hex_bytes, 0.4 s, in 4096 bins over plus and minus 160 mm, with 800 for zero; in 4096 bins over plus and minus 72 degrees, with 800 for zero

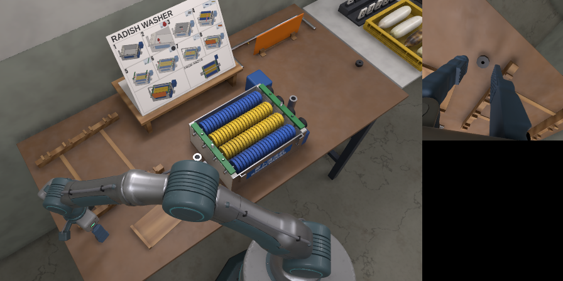R -376 1106 354, 0 100 0, -83 0 56, 48. Base. Camera 1172, 0 86 52, 100 0 0

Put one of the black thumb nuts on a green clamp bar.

7E57F67FA800800800786800800800
